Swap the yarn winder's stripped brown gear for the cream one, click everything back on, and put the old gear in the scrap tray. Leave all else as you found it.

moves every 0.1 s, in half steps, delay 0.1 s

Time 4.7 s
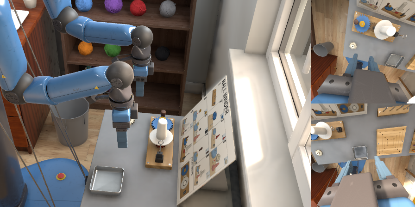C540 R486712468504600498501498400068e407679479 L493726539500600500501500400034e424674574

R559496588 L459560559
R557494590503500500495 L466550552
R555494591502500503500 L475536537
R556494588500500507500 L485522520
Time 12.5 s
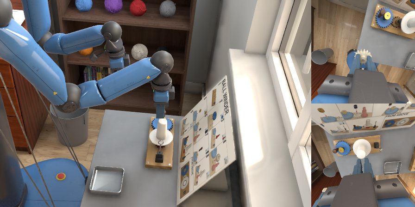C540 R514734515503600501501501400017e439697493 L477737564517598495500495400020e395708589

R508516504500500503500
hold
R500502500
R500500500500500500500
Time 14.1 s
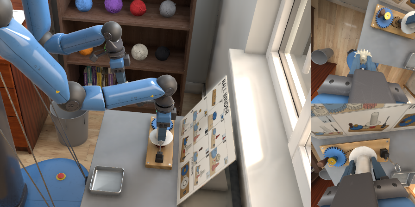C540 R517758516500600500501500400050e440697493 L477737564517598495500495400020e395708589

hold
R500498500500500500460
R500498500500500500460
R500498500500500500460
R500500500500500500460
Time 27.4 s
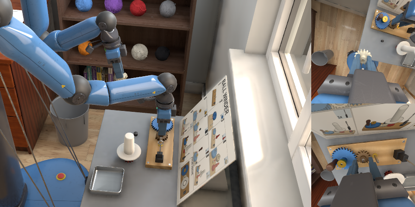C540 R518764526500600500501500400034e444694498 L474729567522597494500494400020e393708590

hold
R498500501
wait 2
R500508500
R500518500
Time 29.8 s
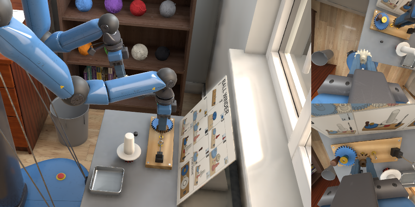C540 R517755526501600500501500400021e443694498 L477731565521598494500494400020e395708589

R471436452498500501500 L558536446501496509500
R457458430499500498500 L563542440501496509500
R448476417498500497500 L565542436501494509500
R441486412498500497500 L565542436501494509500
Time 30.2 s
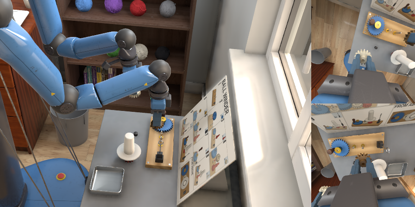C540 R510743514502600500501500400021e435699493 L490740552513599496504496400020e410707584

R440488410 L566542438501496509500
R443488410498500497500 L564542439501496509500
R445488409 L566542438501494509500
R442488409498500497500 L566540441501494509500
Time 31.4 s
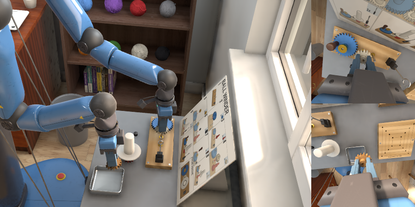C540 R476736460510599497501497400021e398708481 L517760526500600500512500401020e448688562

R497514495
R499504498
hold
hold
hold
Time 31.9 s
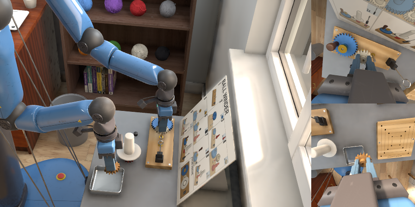C540 R475739459510599497501497400021e397708481 L518760526500600500512500401020e448688562

L500502503494500499500
L500506503490498500500
L500508503489498498500
L500508503489500498500
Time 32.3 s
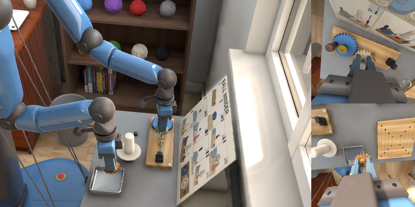C540 R475739459510599497501497400021e397708481 L518761527500600495513495401020e447689564

L500508503489500498500
L500510503489500498500
L500508503492500499500
L500506500
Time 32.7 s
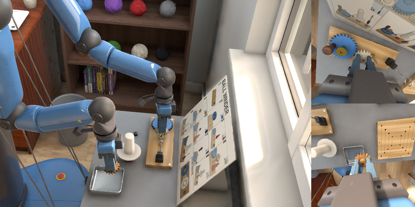C540 R475739459510599497501497400021e397708481 L517763527502599487512487402020e445691567

L499506498
L500502497
L499502496
hold
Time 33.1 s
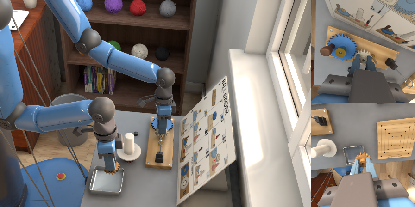C540 R475739459510599497501497400021e397708481 L518764527502599486513486402020e445691567

L500500497510500500500
L500502497520500503500
L502504499520500503500
L500508500513500501500
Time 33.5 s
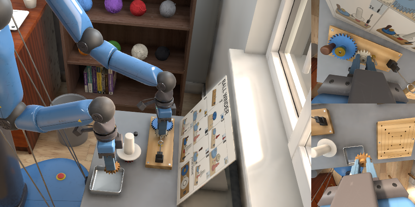C540 R475739460510599497501497400021e397708481 L518765527500600496513496401020e447689564

L498510501
L500508503
L501510502
L500510500
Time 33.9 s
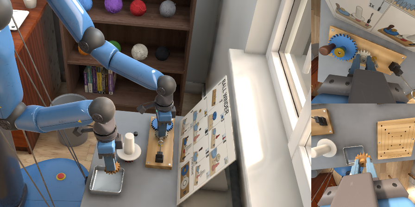C540 R475739459510599497501497400021e397708481 L518767527500600500513500401020e449687562

L500510500
L500510500
L500506500
hold
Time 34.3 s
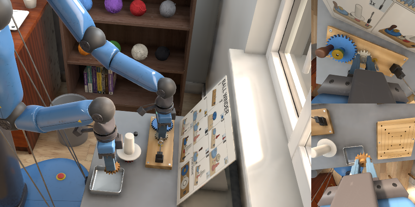C540 R475739459510599497501497400021e397708481 L518769527500600500513500401020e450686562

hold
L500500500501500502514
hold
hold
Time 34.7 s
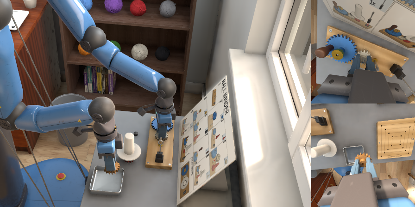C540 R475739459510599497501497400021e397708481 L518769527500600500513500401020e450685561

hold
hold
hold
L498494501
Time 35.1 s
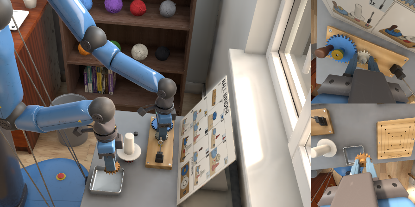C540 R475739459510599497501497400021e397708481 L518769527500600500513500401034e450685561

L498484501
L500468500
L500448500
L494442502500500500497
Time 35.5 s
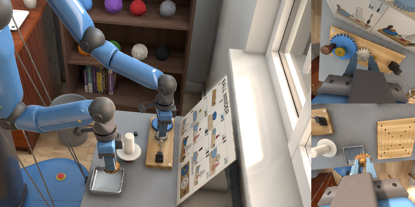C540 R475739459510599497501497400021e397708481 L518764527500600500513500401034e449687562

L484450504
L470474507500500500495
L455504510
L443532514
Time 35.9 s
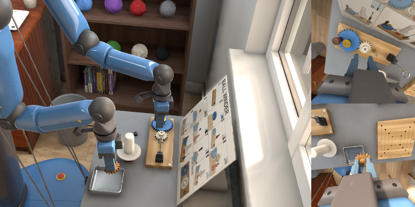C540 R475739459510599497501497400021e397708481 L513756528500600500513500401029e443691564

L434550518
L431556517
L437554516
L452542512
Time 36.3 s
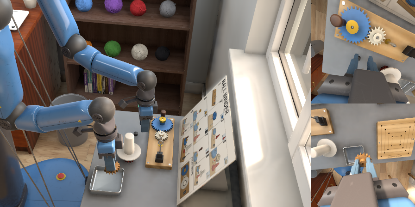C540 R475739459510599497501497400021e397708481 L498766531500600500513500401029e431699570

L469528508
L484516504
L492506503
hold
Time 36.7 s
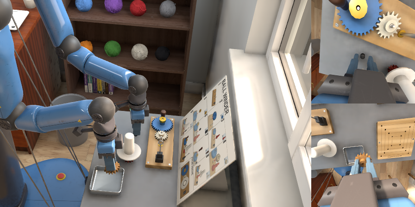C540 R475739459510599497501497400021e397708481 L493772533500600500513500401029e424702573

hold
L500508500
L500520500
L500524500
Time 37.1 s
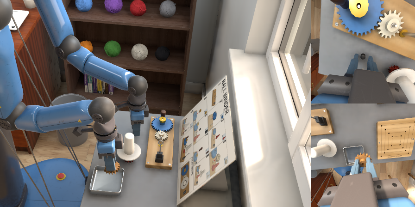C540 R475739459510599497501497400021e397708481 L492773533500600500513500401029e424702573

L498520501
L500512500
hold
hold
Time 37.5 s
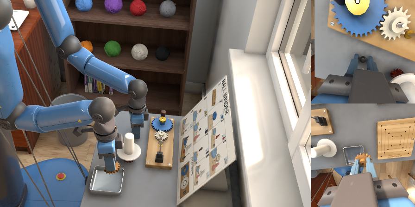C540 R475739459510599497501497400021e397708481 L492777533500600500513500401029e425702572

L498498501500500500470
hold
L500500500
hold
hold
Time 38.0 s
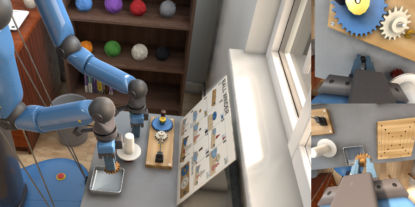C540 R475739459510599497501497400021e397708481 L492777533500600500513500401016e425702573

hold
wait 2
L500490500
L503478500
L509462499
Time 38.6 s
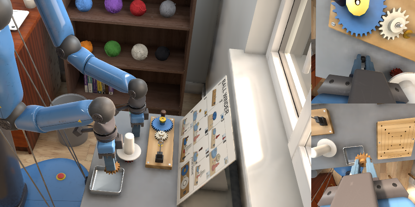C540 R475739459510599497501497400021e397708481 L492776533500600500513500401015e424702573

L518448494
L539446489
L561454486
L575468481
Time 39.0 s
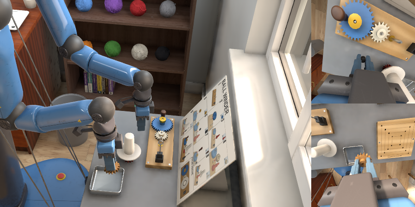C540 R475739460510599497501497400021e397708481 L499765532500600500513500401015e428701571

L581478479
L569486483
L549490487
L527500493
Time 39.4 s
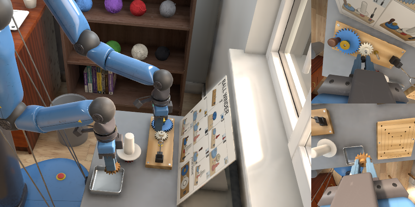C540 R475739459510599497501497400021e397708481 L514761528499600500513500401015e444691564

L512508496
hold
L500502500
hold
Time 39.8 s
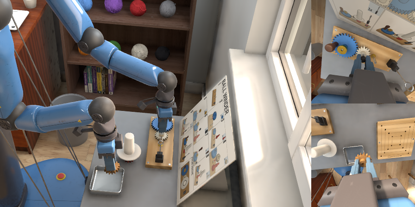C540 R475739459510599497501497400021e397708481 L518762527500600500513500401015e448688562

hold
hold
L500504500
L500508500
L500508500
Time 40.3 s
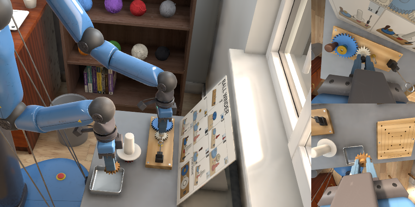C540 R475739459510599497501497400021e397708481 L518762527500600500513500401015e448688562

L500508500
L500508500
L500510500
L500510500
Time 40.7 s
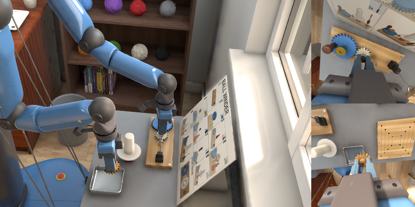C540 R475739459510599497501497400021e397708481 L518764527500600500513500401015e448687562

L500508500
L500508500
L500512500
hold
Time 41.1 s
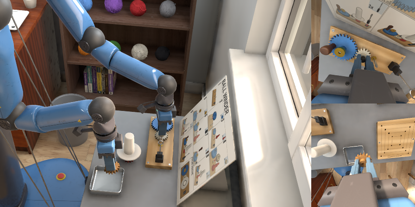C540 R475739459510599497501497400021e397708481 L518766527500600500513500401015e449686562

hold
L501506502
L501502502
L500500500
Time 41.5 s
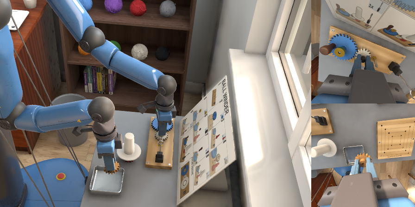C540 R475739460510599497501497400021e396708481 L518766527500600500513500401015e449686562

hold
hold
L500500500500500500514
hold
hold
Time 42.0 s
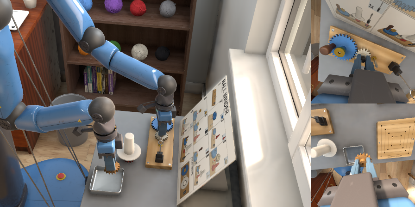C540 R475739459510599497501497400021e397708481 L518766527500600500513500401015e449687562

hold
hold
hold
hold
L500490500
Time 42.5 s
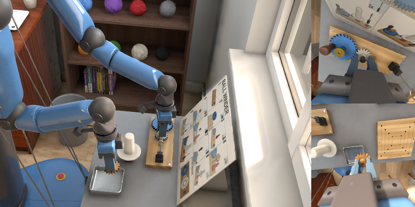C540 R475739459510599497501497400021e397708481 L518766527500600500513500401029e449687562

L500478500
L498458501
L498432501
L495418496
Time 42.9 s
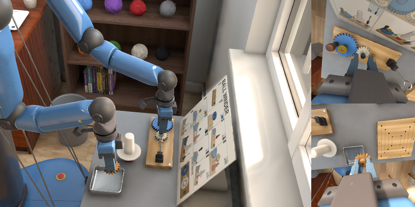C540 R475739459510599497501497400021e397708481 L518759527500600500513500401029e448688563

L487416489500500500515
L469434473
L446458455501500502529
L431482441
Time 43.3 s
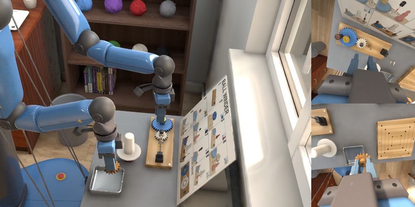C540 R475739460510599497501497400021e397708481 L513743522500600500513500401029e444690563

L423496434
L421504434
L423504437
L437508449
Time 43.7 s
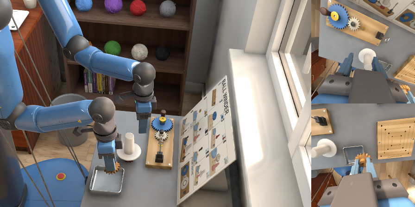C540 R475739459510599497501497400021e397708481 L496742508500600500513500401058e435694558

L456516463
L475522479
L490524493
L497518500
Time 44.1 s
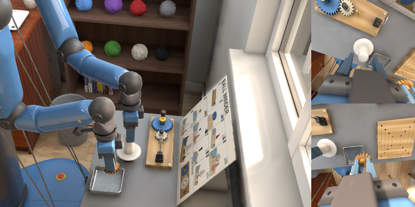C540 R475739459510599497501497400021e397708481 L487746501500600500513500401058e430695556

hold
hold
hold
L500508500
L500518500500500500496
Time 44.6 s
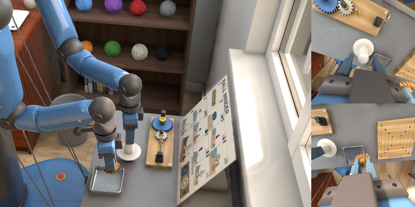C540 R475739459510599497501497400021e397708481 L487747501500600500513500401058e430695557

L500534500
L500548500500500500492
L500554500
L500550500
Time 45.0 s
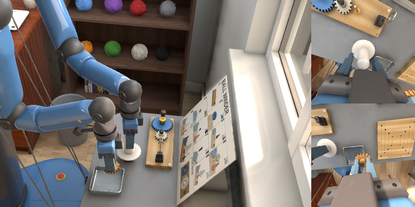C540 R475739459510599497501497400021e397708481 L487755501499600500513500401051e430695557

L500536500
L500522500
L500510500
hold
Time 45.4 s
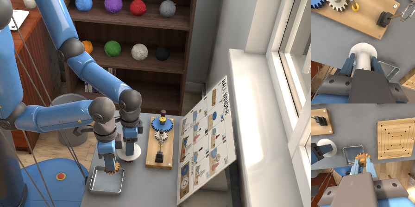C540 R475739459510599497501497400021e397708481 L487763501499600500513500401050e430695556

hold
L498500501500500500460
L498500501500500500460
L500500500500500500460
hold
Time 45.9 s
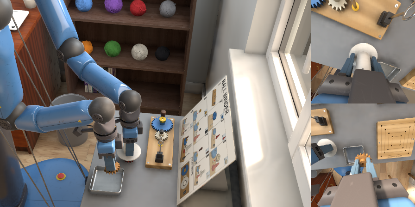C540 R475739459510599497501497400021e397708481 L487764501500600500513500401050e430695556

L500498500500500500460
hold
L500498500
L500488500
L500474500
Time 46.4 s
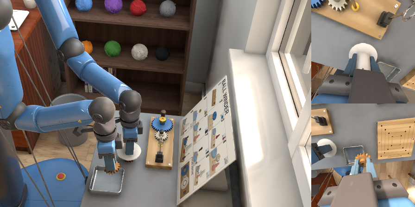C540 R475739459510599497501497400021e397708481 L487764501499600500513500401038e430695556

L500452500
L500430500
L511416505
L524410512
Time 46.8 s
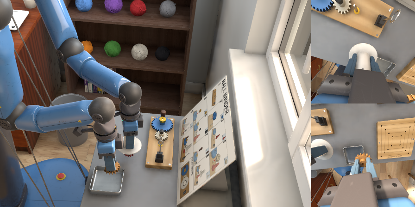C540 R475739459510599497501497400021e397708481 L487756501500600500513500401038e430696557

L546420523500502500500
L565436532
L576446537500502500500
L578454540
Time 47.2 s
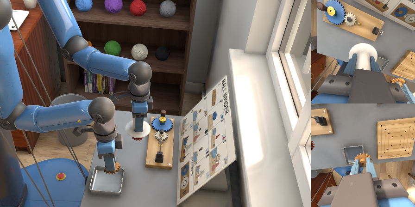C540 R475739459510599497501497400021e397708481 L497736506500600500512500401038e436692556

L574468538502502499500
L565484532
L546512523
L529540516500500500500
